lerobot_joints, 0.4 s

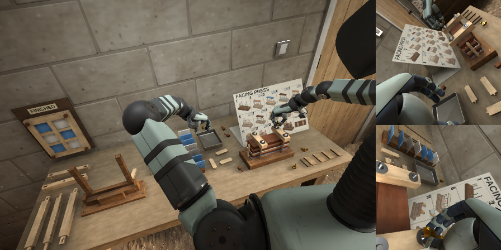R joints 114 30 45 74 21 -29 -80, 625 -161 176, 1 1 -100, 60 80 1, 7, tips 13 26 104, 21 45 105, 6 47 105, -8 36 47. L joints 131 33 25 85 7 -35 -75, 581 209 219, 0 0 -100, -54 84 0, 41, tips 13 -12 105, 20 -66 105, 5 -66 105, -8 -34 55. Torso joints 749. Base. Camera -93 236 779, 79 4 -61, -4 -99 -12
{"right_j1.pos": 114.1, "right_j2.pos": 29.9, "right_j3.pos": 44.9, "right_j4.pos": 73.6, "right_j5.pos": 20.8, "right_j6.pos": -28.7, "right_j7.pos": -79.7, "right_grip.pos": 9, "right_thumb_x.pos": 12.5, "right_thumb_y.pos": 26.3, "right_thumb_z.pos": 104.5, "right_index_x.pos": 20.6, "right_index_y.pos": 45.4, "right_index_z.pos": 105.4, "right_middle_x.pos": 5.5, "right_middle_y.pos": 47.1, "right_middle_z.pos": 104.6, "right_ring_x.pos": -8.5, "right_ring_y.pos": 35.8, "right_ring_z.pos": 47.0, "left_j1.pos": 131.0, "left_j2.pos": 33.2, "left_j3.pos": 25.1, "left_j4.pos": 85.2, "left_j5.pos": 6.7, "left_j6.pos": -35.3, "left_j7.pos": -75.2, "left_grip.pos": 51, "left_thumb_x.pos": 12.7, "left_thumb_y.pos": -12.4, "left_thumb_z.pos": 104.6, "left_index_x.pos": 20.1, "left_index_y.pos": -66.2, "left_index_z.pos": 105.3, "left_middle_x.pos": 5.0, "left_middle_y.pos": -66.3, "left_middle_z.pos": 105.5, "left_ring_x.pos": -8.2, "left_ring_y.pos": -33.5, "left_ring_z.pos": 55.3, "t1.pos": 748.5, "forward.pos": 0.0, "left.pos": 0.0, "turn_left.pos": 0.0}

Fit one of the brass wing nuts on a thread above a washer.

{"right_j1.pos": 113.5, "right_j2.pos": 29.8, "right_j3.pos": 44.8, "right_j4.pos": 73.6, "right_j5.pos": 20.3, "right_j6.pos": -28.3, "right_j7.pos": -79.7, "right_grip.pos": 0, "right_thumb_x.pos": 15.3, "right_thumb_y.pos": 40.7, "right_thumb_z.pos": 100.2, "right_index_x.pos": 18.5, "right_index_y.pos": 38.4, "right_index_z.pos": 102.7, "right_middle_x.pos": 4.7, "right_middle_y.pos": 40.5, "right_middle_z.pos": 102.0, "right_ring_x.pos": -8.4, "right_ring_y.pos": 35.3, "right_ring_z.pos": 47.3, "left_j1.pos": 131.0, "left_j2.pos": 33.2, "left_j3.pos": 25.0, "left_j4.pos": 85.2, "left_j5.pos": 6.7, "left_j6.pos": -35.3, "left_j7.pos": -75.2, "left_grip.pos": 51, "left_thumb_x.pos": 12.9, "left_thumb_y.pos": -12.5, "left_thumb_z.pos": 104.7, "left_index_x.pos": 19.8, "left_index_y.pos": -66.5, "left_index_z.pos": 105.3, "left_middle_x.pos": 5.0, "left_middle_y.pos": -66.7, "left_middle_z.pos": 105.4, "left_ring_x.pos": -8.2, "left_ring_y.pos": -33.6, "left_ring_z.pos": 54.9, "t1.pos": 748.5, "forward.pos": 0.1, "left.pos": 0.0, "turn_left.pos": 0.0}
